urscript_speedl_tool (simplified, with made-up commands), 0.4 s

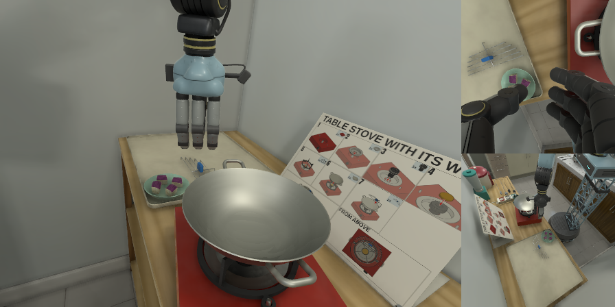R -51 190 514, 3 99 16, 8 15 -98, 30, tips 0 -28 176, 30 25 178, 0 26 178, -30 25 178. Base. Camera 415, 5 41 91, 99 -12 0

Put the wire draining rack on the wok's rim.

speedl(in_tool([0.008, -0.218, 0.121, -0.24, -0.06, -0.46]), a=5)
rq_move(204)
set_thumb([0.000, 0.000, 0.000])
set_index([0.000, 0.000, 0.000])
set_middle([0.000, 0.000, 0.000])
set_ring([0.000, 0.000, 0.000])
set_base([0.000, 0.000, 0.000])
